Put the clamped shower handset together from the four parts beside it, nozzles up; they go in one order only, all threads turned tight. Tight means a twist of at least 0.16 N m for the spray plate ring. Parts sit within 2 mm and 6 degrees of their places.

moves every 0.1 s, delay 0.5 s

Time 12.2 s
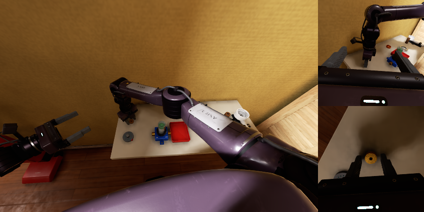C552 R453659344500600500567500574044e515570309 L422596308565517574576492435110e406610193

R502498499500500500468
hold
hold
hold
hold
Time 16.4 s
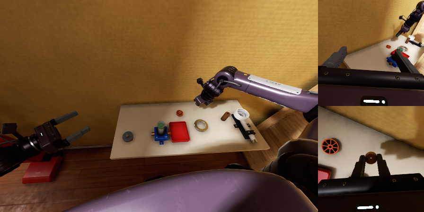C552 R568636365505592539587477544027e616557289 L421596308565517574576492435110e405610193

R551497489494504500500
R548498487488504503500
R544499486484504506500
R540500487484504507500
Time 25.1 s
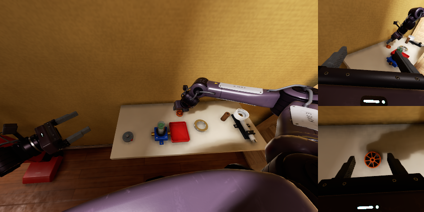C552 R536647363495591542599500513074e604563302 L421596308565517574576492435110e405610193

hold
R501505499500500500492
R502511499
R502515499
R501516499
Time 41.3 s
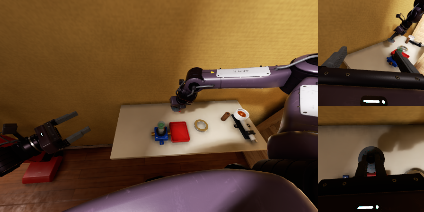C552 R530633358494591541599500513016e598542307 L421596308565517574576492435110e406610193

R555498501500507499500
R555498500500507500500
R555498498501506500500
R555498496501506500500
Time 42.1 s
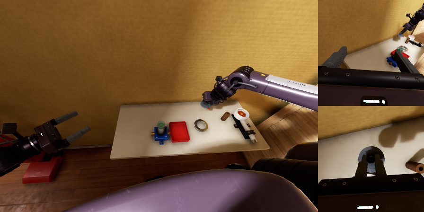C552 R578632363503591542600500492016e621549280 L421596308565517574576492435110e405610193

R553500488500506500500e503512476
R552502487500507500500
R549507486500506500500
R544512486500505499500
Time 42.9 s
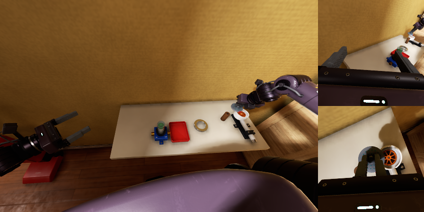C552 R626632355511591541596501473016e627559255 L421596308565517574576492435110e405610193

R499499499
hold
hold
R499500499
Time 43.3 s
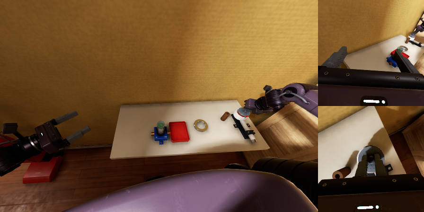C552 R636639352513591540595500469016e627559251 L421596309565517574576492435110e405610193

R498500499
R498501499
R498501499
R499502499
R499502499
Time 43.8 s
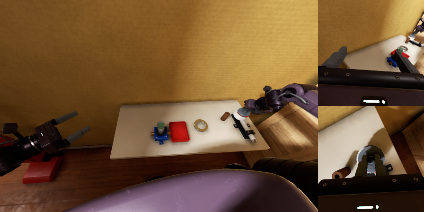C552 R636639352513591540595500468016e627559252 L421596308565517574576492435110e405610193

hold
hold
hold
hold
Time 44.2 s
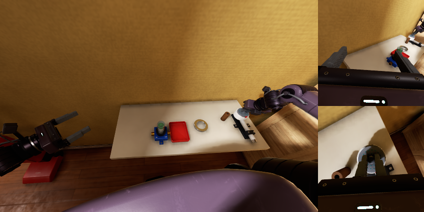C552 R636640352513591540595500468016e627559252 L421596308565517574576492435110e405610193

hold
R498498498
hold
R498499499
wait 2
R498500498
R498502498
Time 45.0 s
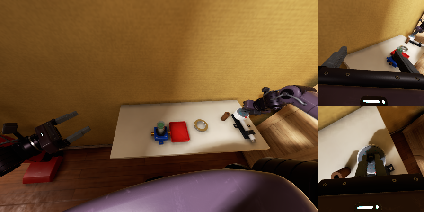C552 R636640352513591540595500468016e627559252 L421596308565517574576492435110e405610193

R498503498
R498502499500500500524
hold
hold
R498499498
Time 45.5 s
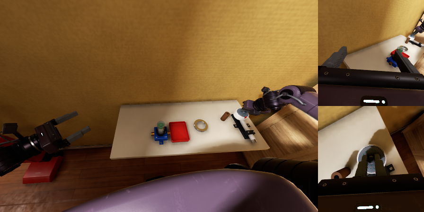C552 R636641352513591540595500468016e627559252 L421596308565517574576492435110e405610193

hold
hold
hold
hold
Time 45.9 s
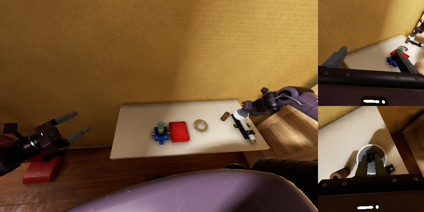C552 R635642352514590540595500468023e627559252 L421596308565517574576492435110e405610193

R499492499
R496486498499498500500
R484483496497495501500
R470483493494492502540e500500504
R459488490493489502540e499500509
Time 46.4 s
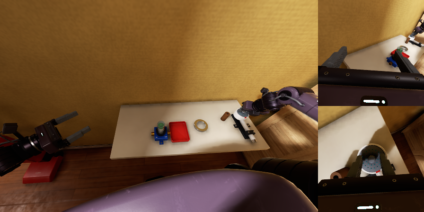C552 R635642352513591540595500468040e627559252 L421596308565517574576492435110e405610193

R451494489492487501540e499497513
R448500488494487499540e499495513
R448502488496487498540e499495512
R449503489498487497540e498495514
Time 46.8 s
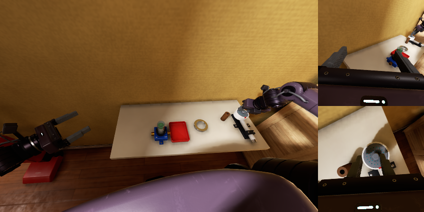C552 R631637351510592538596500473040e627559252 L421596308565517574576492435110e405610193

R449503489498488497540
R449504488495488498531
R450506487492487499500
R454509488489488500500
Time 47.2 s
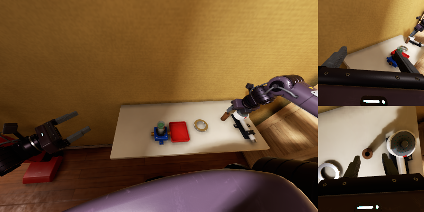C552 R610635347504595530600498492057e627558255 L421596308565517574576492435110e405610193

R459512488486490501500
R465517489486490501500
R472520490488491500500e478489540
R484519493492493500500
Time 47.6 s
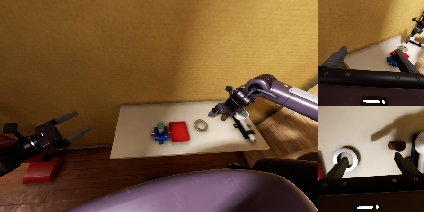C552 R587637342503597525599494511110e626555264 L421596308565517574576492435110e405610194

R494514497496496500500
R499508497
R500502499
hold
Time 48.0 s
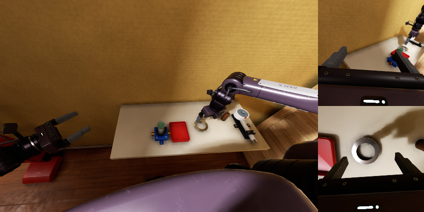C552 R570644337500600506596499528110e620550282 L421596308565517574576492435110e405610193

hold
hold
hold
R501500499
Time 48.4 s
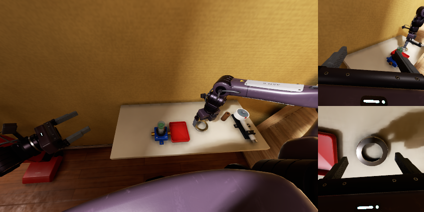C552 R568649336500600499594500533110e615548290 L421596308565517574576492435110e405610193

hold
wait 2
R501505499500500500493
R501511499
R501515499e499509504
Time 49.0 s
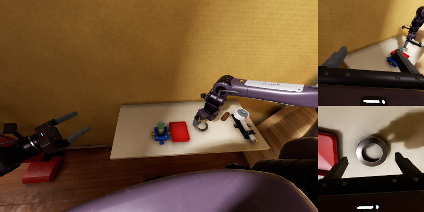C552 R568649336500600500594500533110e615548290 L421596308565517574576492435110e405610193

R501516499
R501515498
R500511499
R501507499
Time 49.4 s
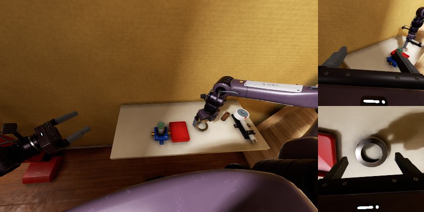C552 R568651336500600500595500533110e615548290 L421596308565517574576492435110e405610193

R500503499
hold
hold
R500500499500500500460
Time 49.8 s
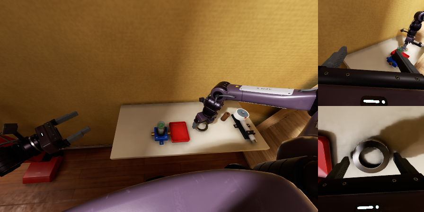C552 R568658336500600499594500533103e614552291 L421596308565517574576492435110e405610193

R500500499500500500460
R500499499501500500460
R500499499
R500499499500500500460
R500499499500500500460
R500499499500500500490
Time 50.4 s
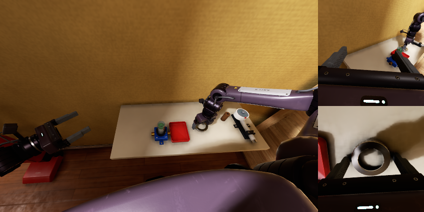C552 R568660336500600500594500533103e614552292 L421596308565517574576492435110e405610193

R500500499500500500490
R500500499500500500490
hold
hold
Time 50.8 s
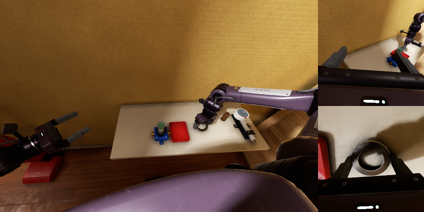C552 R568660336500600500594500533086e614552292 L421596308565517574576492435110e405610193

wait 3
R500492499500499500500
R502483499501497500500
R506471502504494499500
R512463503507490497500
R520464506511489496500
R527470508513489495500
R535476510512489493500
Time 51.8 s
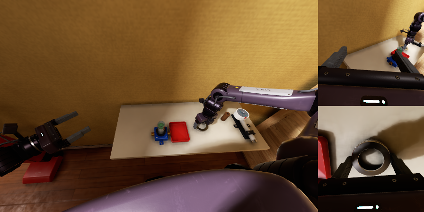C552 R568658336500600500594500534086e614552291 L421596308565517574576492435110e405610193

R540481511511489491500
R545486512507488491500
R550490511502487491500
R552493511498487492500
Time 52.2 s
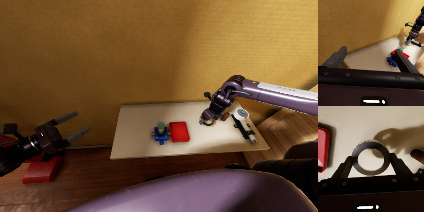C552 R575643339503599514588491546086e620551281 L421596308565517574576492435110e405610193

R551494510495487494500
R548495508491487498500
R543497506488488501500
R540500505487489503500
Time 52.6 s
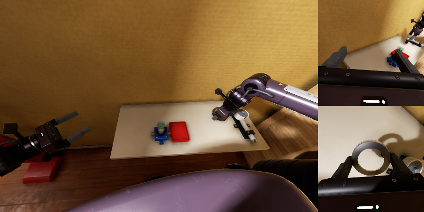C552 R593636344511595528576474559086e626554267 L421596308565517574576492435110e405610193

R537502505487489505500
R535508505488489506500
R532514504491489505500e484493537 Le499500500
R521516503496492503500
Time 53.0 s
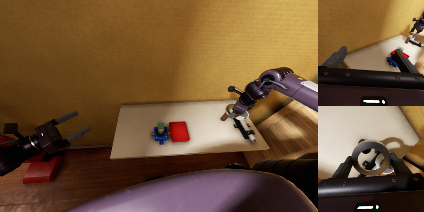C552 R615634348512597520561477576086e626554264 L421596308565517574576492435110e405610193

R510512501499495500500
R502508497
hold
hold
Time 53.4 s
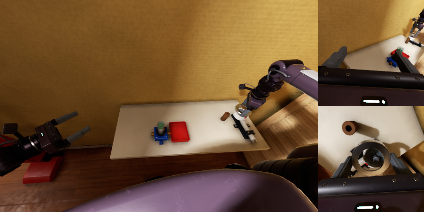C552 R631637351501600502548497588086e622551276 L421596308565517574576492435110e405610193

R500499499
hold
R499500499
R499501498
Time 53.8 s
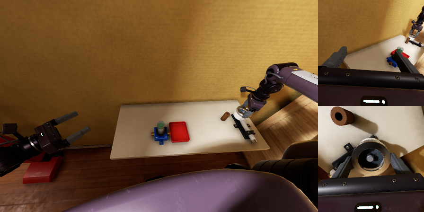C552 R636642351500600500542500591086e619550283 L421596308565517574576492435110e405610193

R499502498
R499503498
R499503499
R499503499
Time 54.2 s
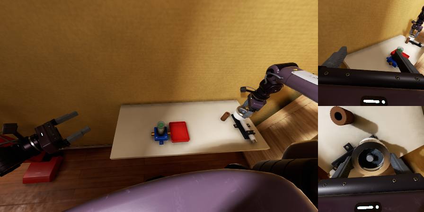C552 R636642351500600500542500591086e619551283 L421596308565517574576492435110e405610193

R500504499
R500503499
R500501499501500500500
hold
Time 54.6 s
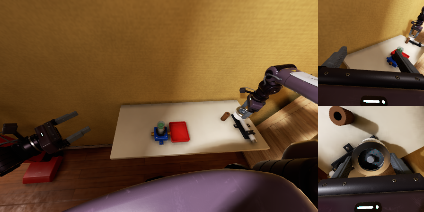C552 R636644351500600500542500591086e619551283 L421596308565517574576492435110e405610193

hold
R500501499500522500505
R500501499500545500500
R500501499500553500500
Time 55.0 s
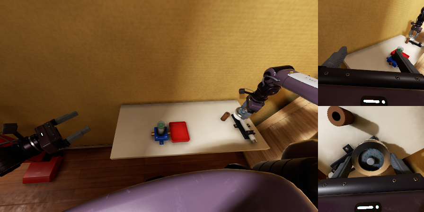C552 R636645351500600500542500591086e619551284 L421596308565517574576492435110e405610193

R500501499500553500500
R500501499500554500500
R500501499500554500500
R500501499500554500500
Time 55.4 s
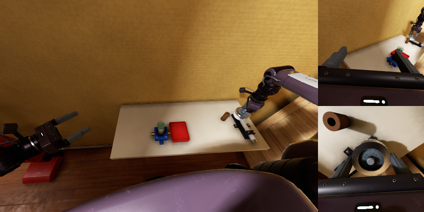C552 R636645352500600500562500579086e619552284 L421596308565517574576492435110e405610193

R500501498500554500500e500499501
R500501498500553500500 Le500501502
R500501498500553500500
R500501498500554500500
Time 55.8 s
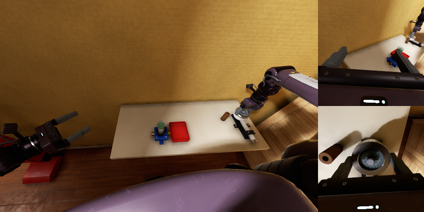C552 R636645352500600500599500510086e619553284 L421596308565517574576492435110e405610193

R500501498499554500500
R500501498499553500500e498499503
R499501499500553500500
R499501499499554500500
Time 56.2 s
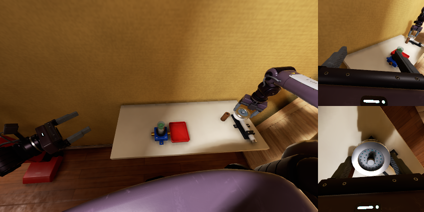C552 R636645352500600500576501435086e619553283 L421596308565517574576492435110e405609193

R499501499499553500500
R499501499500553500500
R499501499500554500500
R499501499500553500500
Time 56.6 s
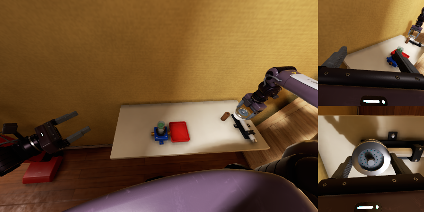C552 R636645351500600501505501400086e619554283 L421596308565517574576492435110e405610193

R499501499500553500500
R499501499500554501500
R499501499500554501500
R499501499500553501500e499499502
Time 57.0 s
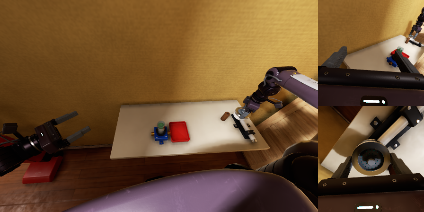C552 R636645351500600500431500427086e619555283 L421596308565517574576492435110e405610193

R499501499500553501500
R499501500500553501500
R500501500500553500500
R500501500500554500500
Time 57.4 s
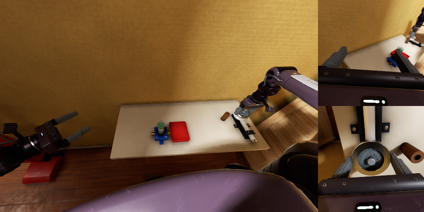C552 R636645351500600500400500500086e619556283 L421596308565517574576492435110e405610193

R500501500500550500512
R500501499501531500500
R500501499501511500500
hold
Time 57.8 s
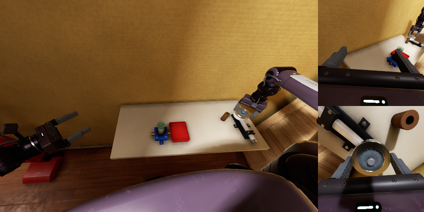C552 R636646351500600500430500572086e619556283 L421596308565517574576492435110e405610193

hold
hold
R499498499
hold
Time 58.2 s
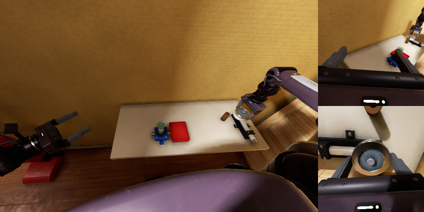C552 R636646351500600500481500598086e619557283 L421596308565517574576492435110e405610193

hold
hold
hold
R499499499500477500500
R499499499500454500500
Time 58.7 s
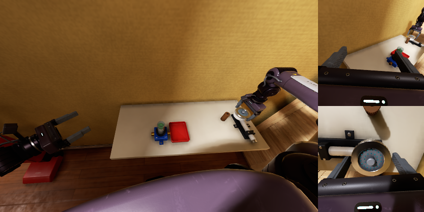C552 R636646351500600500482500598098e619557282 L421596308565517574576492435110e405610193

R499499498500447500500
R500498498500447500500e500496504
R500498499500447500500
R499498499500446500500
R499500498500446500500
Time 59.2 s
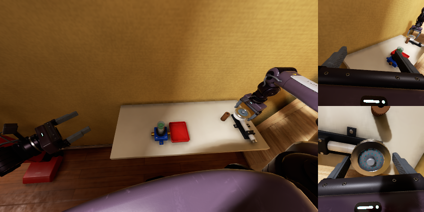C552 R636646351500600500459500591098e619557282 L421596308565517574576492435110e405610193

R499499499500446500500
R499499499500446500500
R499499499501447500500
R500499499501447500500
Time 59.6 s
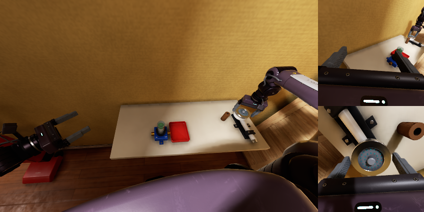C552 R636646351500600500406500533098e619555283 L421596308565517574576492435110e405610193

R500498498500446500500
R499499499500446500500e498496503
R499499499500447500500
R499498499501446500500
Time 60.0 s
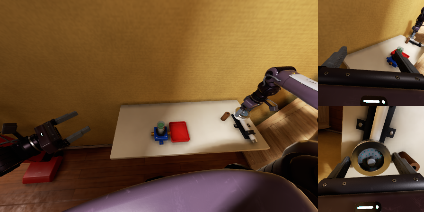C552 R636646351499600499412499453098e619555283 L421596308565517574576492435110e405610193

R499499498501446500500
R500499498500447500500
R500499499500447500500
R499499499501446500500
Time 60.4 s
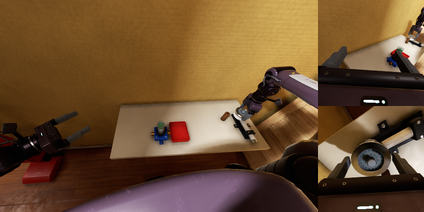C552 R636646351499600500474499404098e619554283 L421596308565517574576492435110e405610193

R499498499501446500500
R500498499500447500500e498496503
R499499499500447500500
R499499499501446500500
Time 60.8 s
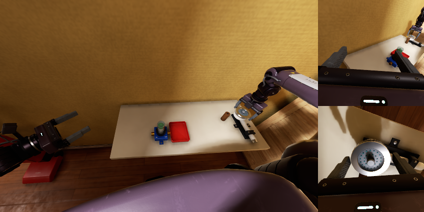C552 R636646351500600499552500415098e619554283 L421596308565517574576492435110e405610193

R500499498500446500500
R500499498500446500500
R499499499501447500500
R499499499500447500500
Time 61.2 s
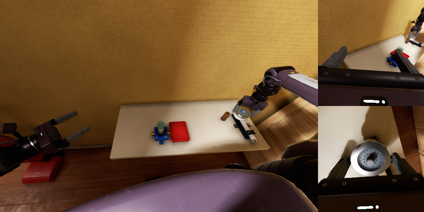C552 R636645351500600500598500480098e619552284 L421595308565517574576492435110e405610193

R499498499500450500500e498495504
R499498499500469500500
R499499499500489500500
hold
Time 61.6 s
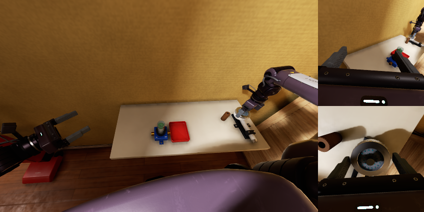C552 R636645351500600500581500558098e619552284 L421595308565517574576492435110e405610193

R499499499500500500495
hold
hold
R499498498
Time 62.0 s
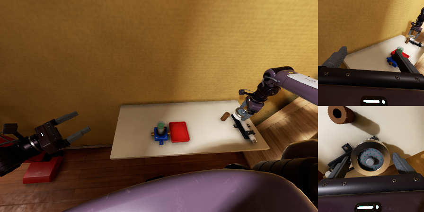C552 R636646351500600500536500593098e618551284 L421596308565517574576492435110e405610193

hold
R499499499501501500495
hold
R500499498500500500495
hold
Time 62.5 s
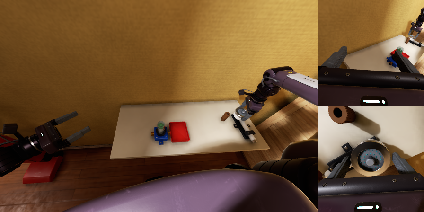C552 R636646351500600500536500593093e618551284 L421596308565517574576492435110e405610193

hold
hold
R500498499500500500495
hold
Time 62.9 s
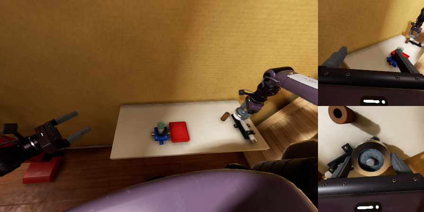C552 R636646351500600500536500593087e619551284 L421596308565517574576492435110e405610193

hold
R500498499500523500500
R500499499500545500500
R500499499500553500500
R500499499500554500500
R500499499500554500500
R500499498500554500500
R500499498499554500500
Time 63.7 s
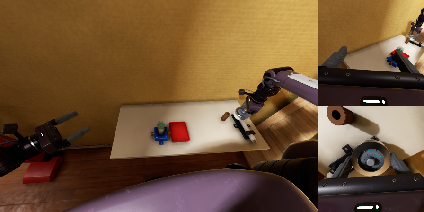C552 R636646351500600500548500587086e619552283 L421596308565517574576492435110e405610193

R499499498499553500500
R499499499500553500500
R499499499500554500500e499499502
R499499498500554500500
